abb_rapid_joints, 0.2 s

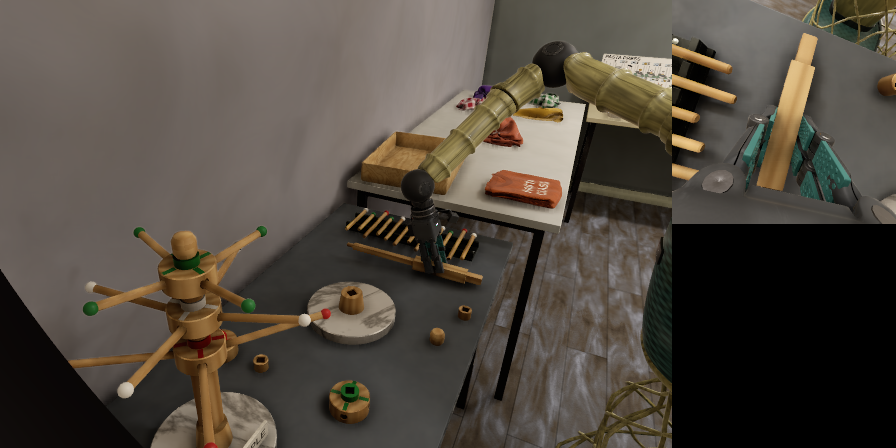R joints 106 36 45 103 -67 -65 -135, 650 -203 41, -32 -4 -95, -11 99 0, 29. Torso joints 620. Camera 330 903 756, 44 -76 -47, -86 -51 2
MoveAbsJ [106.3,36.3,44.9,103.2,-67.3,-65.5,-135.1], vmax, fine, tool0;
g_MoveTo 28.7;
Set_torso [620.2];

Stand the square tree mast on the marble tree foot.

MoveAbsJ [109.8,35.4,45.2,107.4,-72.2,-60.9,-128.5], vmax, fine, tool0;
g_MoveTo 0.0;
